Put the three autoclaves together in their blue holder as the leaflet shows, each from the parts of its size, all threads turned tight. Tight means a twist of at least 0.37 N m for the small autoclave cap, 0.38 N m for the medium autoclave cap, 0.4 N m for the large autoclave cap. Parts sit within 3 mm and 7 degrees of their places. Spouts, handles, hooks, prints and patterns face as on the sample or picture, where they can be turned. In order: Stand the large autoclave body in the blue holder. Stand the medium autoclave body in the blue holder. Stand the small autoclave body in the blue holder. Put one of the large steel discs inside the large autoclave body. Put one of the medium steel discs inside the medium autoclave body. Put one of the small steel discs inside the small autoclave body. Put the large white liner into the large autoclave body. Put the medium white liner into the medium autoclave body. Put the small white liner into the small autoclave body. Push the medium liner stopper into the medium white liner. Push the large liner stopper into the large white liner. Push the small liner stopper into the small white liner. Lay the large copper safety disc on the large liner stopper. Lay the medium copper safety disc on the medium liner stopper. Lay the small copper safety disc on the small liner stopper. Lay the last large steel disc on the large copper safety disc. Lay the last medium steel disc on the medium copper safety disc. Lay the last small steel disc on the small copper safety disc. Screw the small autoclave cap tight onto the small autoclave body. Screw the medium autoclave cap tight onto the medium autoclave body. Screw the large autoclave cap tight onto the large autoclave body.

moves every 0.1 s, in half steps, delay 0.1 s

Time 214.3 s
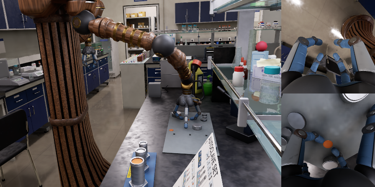C516 R567651607500600500403500523040t500470662i644500660m500530662r354500657e522523532 L378582790500600500592500461059t500540679i539500678m500461678r461500678e323552711

hold
hold
Rt500504500m500495500
Rt500504500
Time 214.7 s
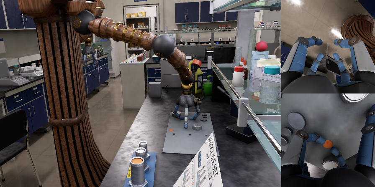C516 R567651607500600500403500523028t500476662i643500661m500524662r354500657e522524532 L378582790500600500592500461059t500540679i539500678m500461678r461500678e323552711

Rt500504501m500496501
Rt500499500m500500501
Rt500501499i502500498m500497498r502500502
Rt500503497i498500502m500495496r507500506
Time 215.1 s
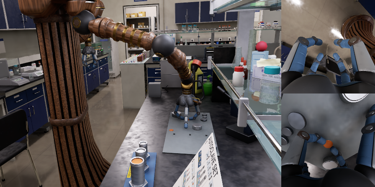C516 R567651607500600500403500523027t500477663i642500661m500523663r354500658e522523532 L378582790500600500592500461059t500540679i539500678m500461678r461500678e323552711

Rt500503498i495500504
Ri494500505r508500506
R499496498i494500505r508500506
R499486498i494500505r508500506
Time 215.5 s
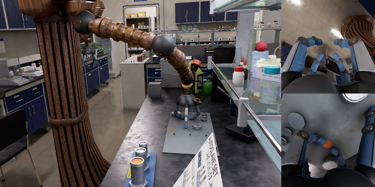C516 R567651607500600500403500523027t500477662i638500664m500524662r361500663e522523532 L378582790500600500592500461059t500540679i539500678m500461678r461500678e323552711

R499474498
R497460492500502500500i497500502r508500505e502470486
R488448481500506500500e500460473
R478450464501508502500r506500504e489464456
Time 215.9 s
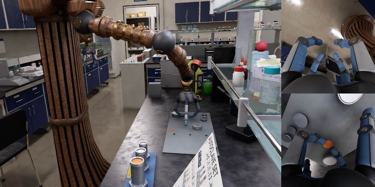C516 R565641604501600500403501526027t500477662i630500671m500524662r372500671e523517528 L378582790500600500592500461059t500540679i539500678m500461678r461500678e323551711

R464464442501512502500i502500499r506500503e476474438
R457476422500514500500e465472423
R451482411500514500500e459476421
R451480407501516502500r502500501e451474417
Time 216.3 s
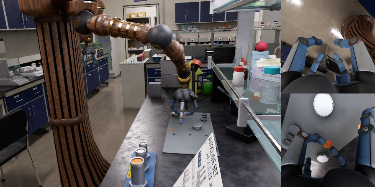C516 R556636587501600500407501536027t500477662i632500669m500524662r377500673e515511512 L378582790500600500592500461059t500540679i539500678m500461678r461500678e323552711

R447482405501516502500e445474419
R448480407498514501500e443472423
R446480408498514501500e439474428
R446482408500514503500e435470429
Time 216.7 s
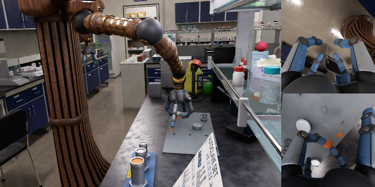C516 R546632569501600500411501545027t500477662i632500669m500524662r378500674e502505494 L378582790500600500592500461059t500540679i539500678m500461678r461500678e323551711

R448482409501514502500e434466435
R448482409500516500500
R448480407498516501500
R448480407498514501500
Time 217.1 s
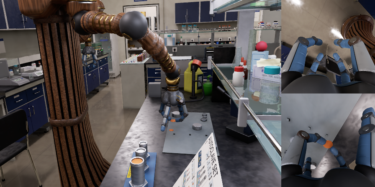C516 R534628548501600500417500555027t500477662i632500669m500524662r378500674e485497479 L378581789500600500592500461059t500540679i539500678m500461678r461500678e323552711

R448482409501514502500
R448480409501514502500
R449480408498516501500e420462463
R448482409498516501500e422458469
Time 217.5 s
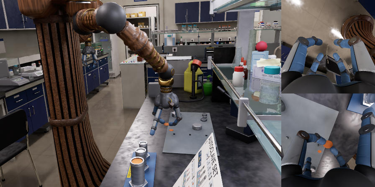C516 R523624528500600500424500565027t500477662i632500669m500524662r378500674e466490469 L378581789500600500592500461059t500540679i539500678m500461678r461500678e323552711

R449482408498514501500
R448482409500514500500
R449480408500514500500
R448482409500516500500
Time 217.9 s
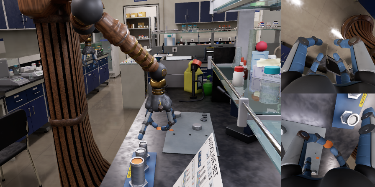C516 R511620507500600500431500573027t500477662i632500669m500524662r378500674e446481463 L378581789500600500592500461059t500540679i539500678m500461678r461500678e323552711

R448484409498516501500e426464491
R449486411498514501500e435466496
R450488410498514501500
R452492411500516500500
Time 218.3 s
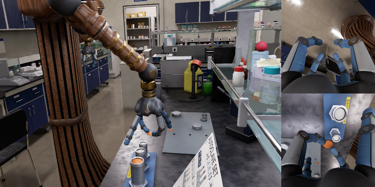C516 R500617486500600500440500580027t500477662i632500669m500524662r378500674e430474462 L378582789500600500592500461059t500540679i539500678m500461678r461500678e323552711

R455496419500516500500
R463508433498512501500
R474522455498510501500
R488530477e498518497
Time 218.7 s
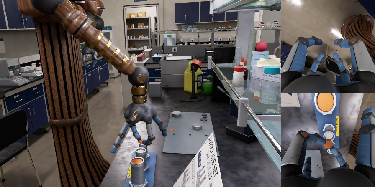C516 R491619471500600500449500586027t500477662i632500669m500524662r378500674e419475461 L377581789500600500592500461059t500540679i539500678m500461678r461500678e323552711

R496526491t500503498m501495498
R502514499
R500506503
hold
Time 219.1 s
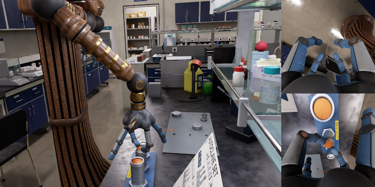C516 R491623470500600500449500586026t500477662i632500669m500524663r378500674e420478461 L378581789500600500592500461059t500540679i539500678m500461678r461500678e323551711

R500498503
hold
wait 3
R501498504
R503498508
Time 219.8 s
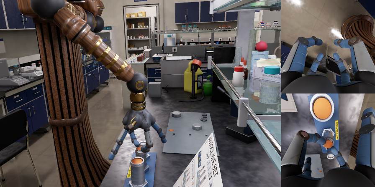C516 R491623470500600500449500586026t500477662i632500669m500524663r378500674e420478461 L378581789500600500592500461059t500540679i539500678m500461678r461500678e323551711

hold
hold
hold
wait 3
R500502500
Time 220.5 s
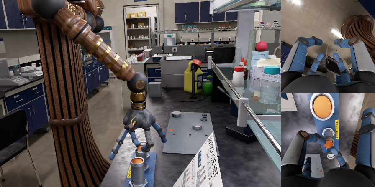C516 R491623471500600500449500586026t500477662i632500669m500524663r378500674e420478461 L377581789500600500592500461059t500540679i539500678m500461678r461500678e323551711

R500506500
R500508503
R500508503
hold
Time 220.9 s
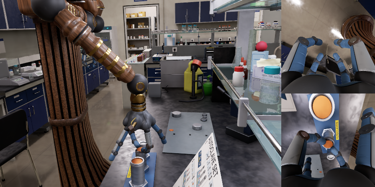C516 R491625470500600500449500586026t500477662i632500669m500524663r378500674e420479461 L377581789500600500592500461059t500540679i539500678m500461678r461500678e323551711

hold
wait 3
Rt500501499m500497498
Rt500499500m500499500
R501498502500498500500m500501500
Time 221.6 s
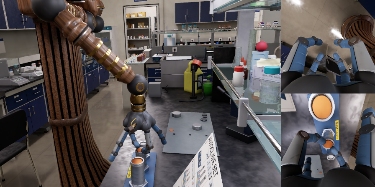C516 R491625470500600500449500586027t500477662i632500669m500523663r378500674e420479461 L377581789500600500592500461059t500540679i539500678m500461678r461500678e323551711

Rt500498500m500502500
R500500503500498500500t500498500i503500498m500503500r494500497
R500496503t500498500i508500494r486500491
R500484503i508500494r484500489
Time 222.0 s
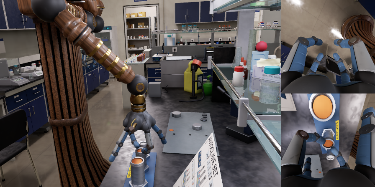C516 R491625470500600500448500585031t500475663i635500667m500526663r373500671e420479461 L378581789500600500592500461059t500540679i539500678m500461678r461500678e323551711

R502470506i509500492r485500489
R509462518500498500500i506500495r490500493
R516460535500496500500i505500496r494500495
R527472557500494500500i505500496r496500497e530480503
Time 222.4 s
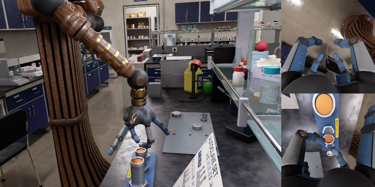C516 R493618474500600500447500585032t500474662i642500661m500526663r357500660e420474461 L377581789500600500592500461059t500540679i539500678m500461678r461500678e323551711

R536490578500492500500i504500496e548496501
R542502591500490500500e557512500
R543508595500490500500e563522501
R544512597501492502500e568526501
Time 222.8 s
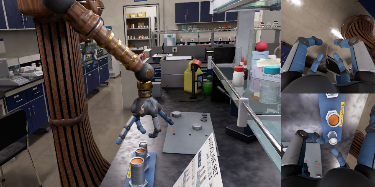C516 R501617493500600499441501581032t500474662i646500658m500526663r354500658e433475462 L378581789500600500592500461059t500540679i539500678m500461678r461500678e323551711

R544514597501492502500e574534505
R544514597500492500500e573538508
R542516596500492500500e577540513
R542518596502490499500e582540519
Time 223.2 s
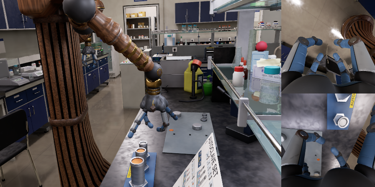C516 R511621514500600500436500577032t500474662i646500657m500526663r354500658e450484464 L378581789500600500592500461059t500540679i539500678m500461678r461500678e323552711

R542520596502490499500
R543522595500492500500r500500499
R542524593500492500500
R542528593500492500500r499500499
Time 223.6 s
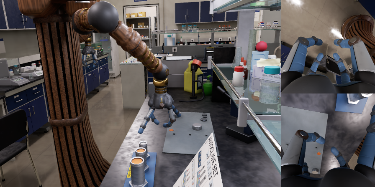C516 R522627537499600500430500572032t500474662i646500657m500526663r355500658e469494470 L378582789500600500592500461059t500540679i539500678m500461678r461500678e323552711

R540532590499492498500
R538534591500490497500
R540534590502490499500
R537532587502492499500
